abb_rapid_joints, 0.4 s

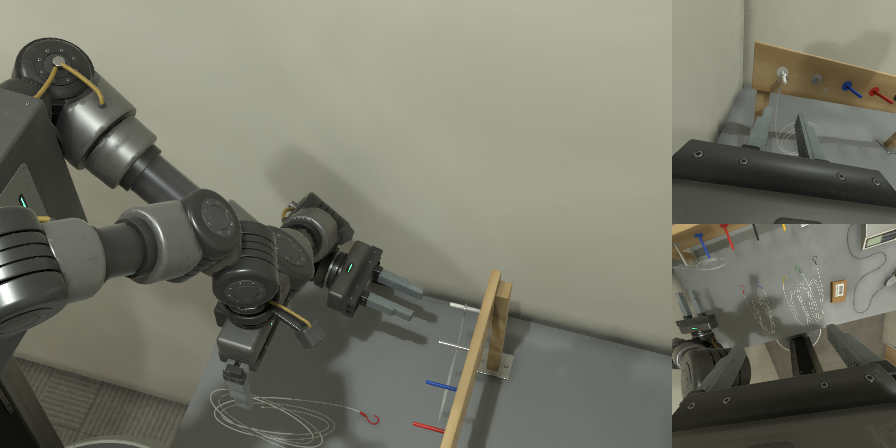R joints 139 -13 -130 99 -31 40 -155, 455 41 1211, 0 0 -100, 0 -100 0, 110. L joints 63 -15 123 97 70 -113 164, 549 346 935, 99 -7 -14, -7 -100 0, 32. Torso joints 866. Camera 834 -554 2421, -24 54 -80, 93 35 -4
T_ROB_R: MoveAbsJ [138.7,-12.6,-130.0,98.6,-31.5,40.0,-154.7], vmax, fine, tool0;
T_ROB_R: g_MoveTo 110.0;
T_ROB_L: MoveAbsJ [63.0,-14.9,123.3,96.7,69.8,-113.3,164.4], vmax, fine, tool0;
T_ROB_L: g_MoveTo 32.1;
Set_torso [865.6];

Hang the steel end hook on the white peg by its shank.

Stop;
